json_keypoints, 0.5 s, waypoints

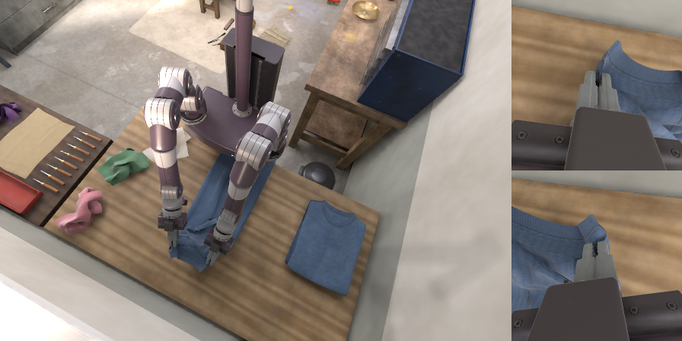R 579 22 928, 71 29 -65, 37 -93 -1, 5. L 574 184 929, 77 -1 -64, -2 -100 0, 5. Base. Camera 529 279 1884, -36 -10 -93, -43 90 7
{"right": {"points": [494.0, -12.6, 1006.1, 574.1, 33.4, 928.4, 583.2, 10.6, 928.2]}, "left": {"points": [482.2, 185.0, 1006.5, 574.0, 171.0, 929.4, 574.4, 196.3, 929.5]}, "base": [0.0, 0.0, 0.000]}

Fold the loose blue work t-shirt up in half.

{"right": {"points": [490.9, -12.6, 1007.7, 571.5, 32.5, 930.2, 579.9, 11.7, 930.1]}, "left": {"points": [479.1, 185.0, 1008.1, 571.2, 172.4, 931.3, 571.5, 195.1, 931.4]}, "base": [-96.1, -2.4, 0.000]}
